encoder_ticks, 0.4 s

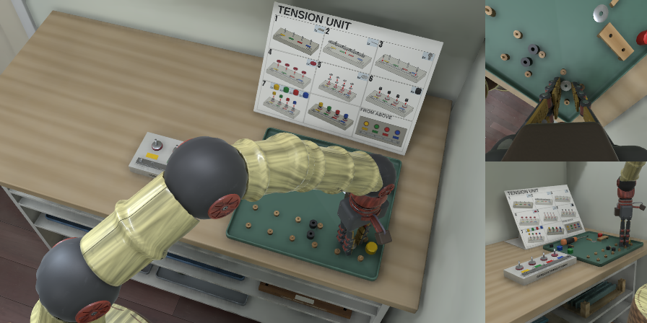R joints 24 24 30 79 0 47 -84, 606 -255 25, 0 0 -100, 87 -49 0, 24. Torso joints 141. Camera 35 -401 1153, 44 35 -83, 60 -80 -3
2321,2318,2387,2950,2049,2582,1087,24,141

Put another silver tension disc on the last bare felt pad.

2321,2310,2386,2954,2049,2586,1086,23,141
